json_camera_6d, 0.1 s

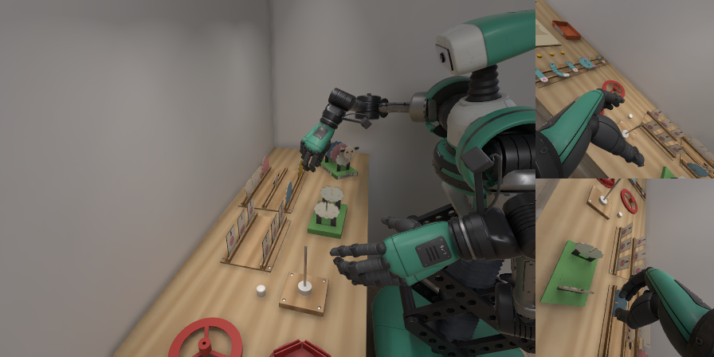R 152 -40 966, -7 72 69, -67 48 -57, 19, tips 14 29 124, 21 61 123, 4 65 125, -10 40 66, -21 39 60. L 163 100 505, -37 5 93, 83 -44 35, 96, tips 15 12 123, 21 -106 124, 4 -106 125, -13 -107 122, -28 -104 102. Base. Camera 561, -4 -89 -45
{"right": {"position": [0.152, -0.040, 0.966], "rotation": [0.741, 0.497, -0.452, -0.669, 0.479, -0.569], "gripper": 0.019, "thumb": [0.014, 0.029, 0.124], "index": [0.021, 0.061, 0.123], "middle": [0.004, 0.065, 0.125], "ring": [-0.010, 0.040, 0.066], "little": [-0.021, 0.039, 0.060]}, "left": {"position": [0.163, 0.100, 0.505], "rotation": [-0.429, -0.895, -0.119, 0.826, -0.443, 0.349], "gripper": 0.096, "thumb": [0.015, 0.012, 0.123], "index": [0.021, -0.106, 0.124], "middle": [0.004, -0.106, 0.125], "ring": [-0.013, -0.107, 0.122], "little": [-0.028, -0.104, 0.102]}, "base": [0.000, 0.000, 0.000]}

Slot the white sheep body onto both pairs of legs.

{"right": {"position": [0.125, -0.042, 0.982], "rotation": [0.650, 0.482, -0.587, -0.760, 0.429, -0.489], "gripper": 0.019, "thumb": [0.014, 0.030, 0.124], "index": [0.021, 0.061, 0.123], "middle": [0.004, 0.065, 0.125], "ring": [-0.010, 0.040, 0.066], "little": [-0.021, 0.039, 0.060]}, "left": {"position": [0.163, 0.100, 0.505], "rotation": [-0.429, -0.895, -0.119, 0.826, -0.443, 0.349], "gripper": 0.096, "thumb": [0.015, 0.012, 0.123], "index": [0.021, -0.106, 0.124], "middle": [0.004, -0.106, 0.125], "ring": [-0.013, -0.107, 0.122], "little": [-0.028, -0.104, 0.102]}, "base": [0.000, 0.000, 0.000]}
